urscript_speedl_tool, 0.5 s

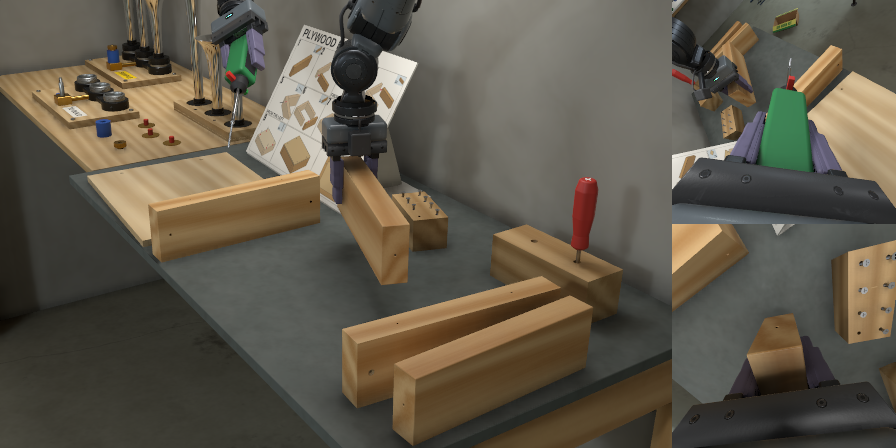R 27 510 1307, -1 100 1, 98 0 21, 42. L -163 360 1531, 16 62 -76, -81 52 25, 46. Base. Camera 612, 0 40 92, 100 0 0

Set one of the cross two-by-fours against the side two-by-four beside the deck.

speedl(in_tool([0.124, -0.048, 0.064, 0.01, 0.01, -0.61]), a=5) # right
rq_move(167) # right
speedl(in_tool([-0.110, 0.134, -0.009, 0.37, 0.18, -0.77]), a=5) # left
rq_move(156) # left
set_base([0.000, 0.000, 0.000])
